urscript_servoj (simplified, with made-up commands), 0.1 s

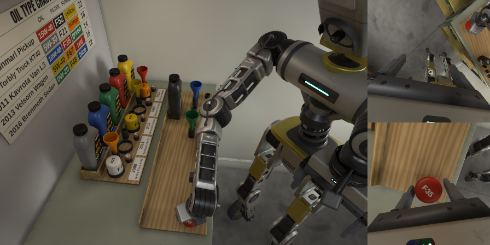R joints 63 -7 -79 46 -129 99 151, 489 -22 55, -5 -34 -94, -99 16 0, 72. L joints 108 59 -82 124 -69 104 -112, 333 216 354, 0 0 -100, 0 -100 0, 110. Torso joints 479. Base. Camera 690 278 812, -36 -62 -69, -86 50 0
right: servoj([1.1015, -0.1239, -1.3740, 0.8004, -2.2475, 1.7284, 2.6435])
right: rq_move(88)
left: servoj([1.8810, 1.0293, -1.4320, 2.1599, -1.2047, 1.8103, -1.9548])
left: rq_move(0)
set_torso([0.479])
set_base([0.000, 0.000, 0.0000])

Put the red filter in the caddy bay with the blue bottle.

right: rq_move(180)
set_base([0.000, 0.000, -0.0002])
